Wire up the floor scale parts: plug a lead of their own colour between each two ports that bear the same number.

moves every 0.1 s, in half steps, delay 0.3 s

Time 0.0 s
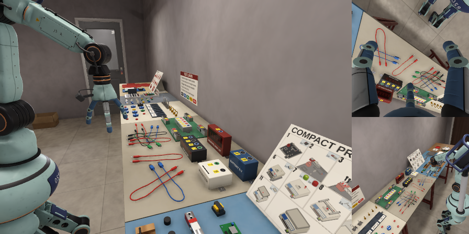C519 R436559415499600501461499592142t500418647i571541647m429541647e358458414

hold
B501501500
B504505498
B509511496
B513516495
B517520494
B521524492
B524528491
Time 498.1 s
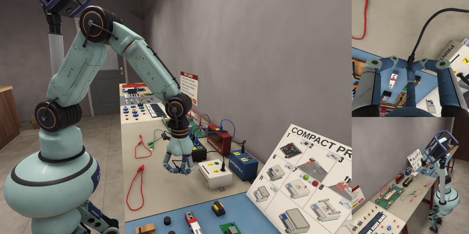C519 R506604388500600500598500519008t500485632i507507631m492507631e450480406

R498548500
R498536500
R500520500
R500506500500500502500
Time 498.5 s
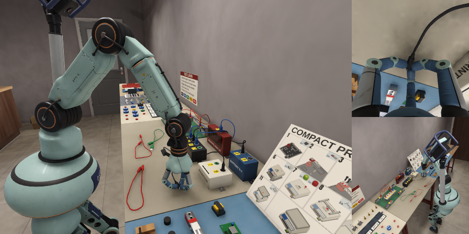C519 R505619388500600500598500519008t500485632i507507631m492507631e457487404

R500506500
R500506500500500500500
hold
hold
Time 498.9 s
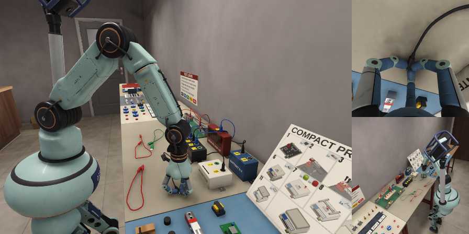C519 R505622388500600500598500519007t500485631i507507630m492507630e458488403

Rt500505498i497496497m505496497
Rt500502499i499498499m502498499
Rt500499500i501500500m499500500
Rt500497500i503502500m497502500
Rt500495500i505503500m495503500
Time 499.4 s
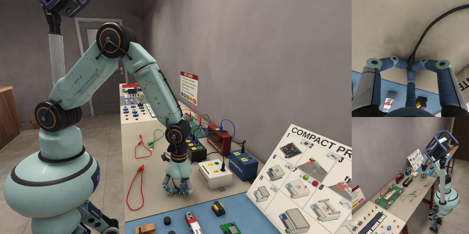C519 R505622388500600500598500519007t500485631i507507630m492507630e458488403

Rt500491502i512505502m489505502
Rt500490503i514505502m490504502
Rt500490503i514504503m490503503
Rt500492503i511503503m493502503
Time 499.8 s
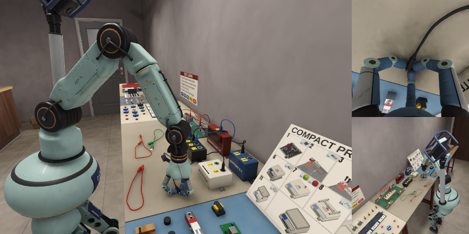C519 R505622388500600500598500519017t500481630i511510630m487510630e458488403

Rt500494503m494501503
Rt500502502i501500502m499500502
Rt500496502i498499500m502499499
Rt500502499i490495498m509495497
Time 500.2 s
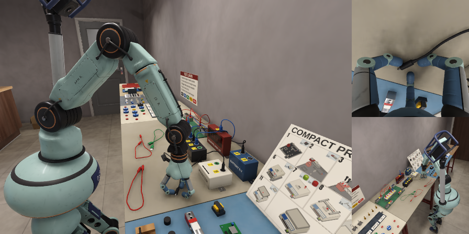C519 R505622388500600500598500519035t500473632i523513631m479512632e458488403

Rt500504497i488493495m512493494
Rt500505498m510494496
Rt500505499i493496497m507496497
Rt500501504i507504505m491505505
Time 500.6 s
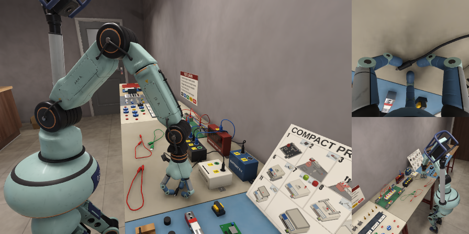C519 R505622388500600500598500519023t500475630i516509630m486508629e458488403

Ri510506506
Rt500498505i510506505
R500500500m495503502
R500498500t500497503i505503502m497502501
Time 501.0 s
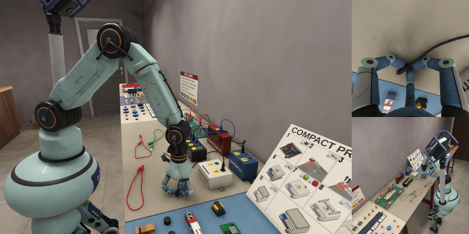C519 R505622388500600500598500519021t500479631i516509631m485509631e458488403

R500490500
R500478500t500497502
R500458500t500499500i499499500
R500440500t500501498i498499499
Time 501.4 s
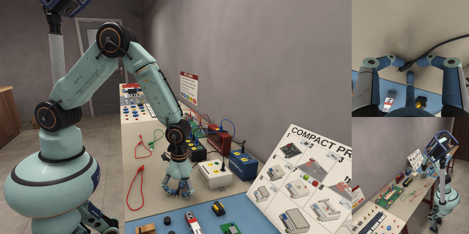C519 R505621388500600500598500519031t500477634i522513633m480511633e457487404

R500428500
R500430500
R500456500
R500486500
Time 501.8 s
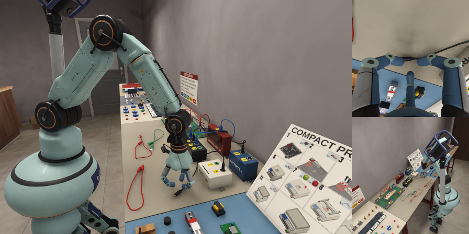C519 R505609388500600500598500519031t500477633i521512633m480512633e451481405

hold
hold
hold
Rt500493506i505503506m494503506
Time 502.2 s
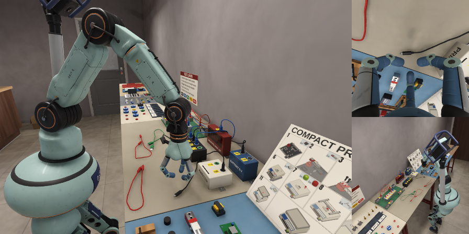C519 R505603388500600500598500519030t500477633i520512632m480512633e448478406

Rt500477513i521512514m479512514
Rt500457515i536521515m464521515
Rt500456508i542524507m458524507
Rt500465501i528516501m472516501
Rt500481497m486508498
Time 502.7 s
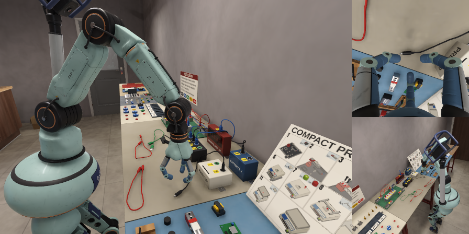C519 R505603388500600500598500519076t500454647i540523646m460523647e448478406

Ri507504498m493504498
hold
Ri503502499
hold
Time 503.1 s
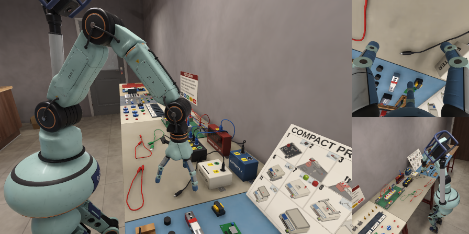C519 R505603388500600500598500519142t500419647i568539647m432539647e448478406

Rt500506501i494497500m505497500
R504496504498492506500t500514500i489494500m510494500
R509494507495484512500i490494500m510494500
R515496509492476519500t500509500i490494500m509495500
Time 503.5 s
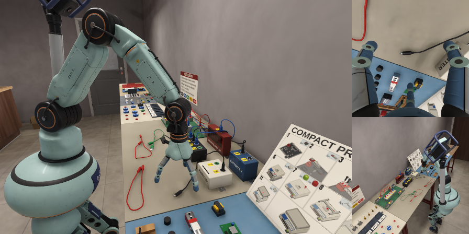C519 R505603388500600500598500519142t500419646i569540647m431540647e448478406

R517502511490468527500t500506500i490494500m509495500
R515504511487466531500i490494500m510495500
R515504511484468531500t500505500i490494500m509495500
R515506511482468531500t500506500i490494500m509495500
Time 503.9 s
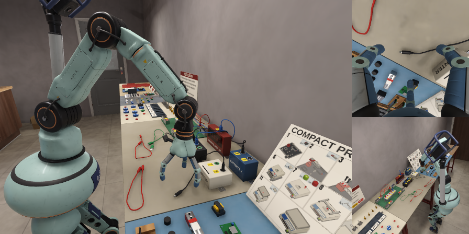C519 R507602390486599493592515536114t500434647i555532647m443533647e453482408

R515508513479470532500t500508500i490494500m510494500
R513510513477472532500t500509500i490494500m510494500
R513512511478474530500t500509500i490494500m510494500
R509516509482482523500t500508500i490494500m510494500
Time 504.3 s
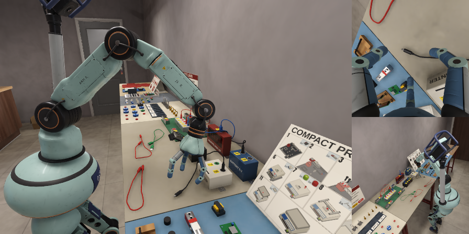C519 R510603392467591475574542553091t500441647i543525647m455526647e463492414

R506516506487490513500t500508500i489494500m511494500
R504510502493494507500t500511500i489494500m511494500
Rt500512500i490494500m511493500
R500500500t500512500i495497500m505497500
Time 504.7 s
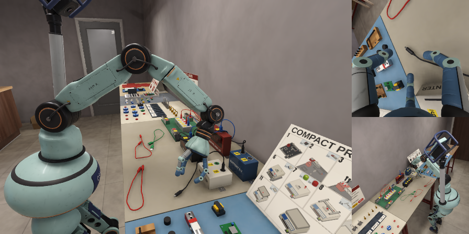C519 R512606393457579458557561555065t500452647i531518647m467519647e470503419

Rt500513500i496498500m505497500
Rt500513500m504498500
Rt500509497i486492495m514492495
Rt500504500i499499500m502499500
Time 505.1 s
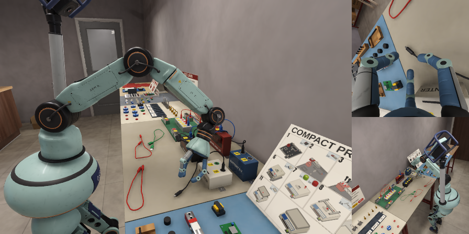C519 R512606393456579457556562555039t500470647i522513647m477513647e471504420

Rm498501500
R498502498t500502501i500500502m501500502
R491514491t500505500
R481526484t500505500m504498500
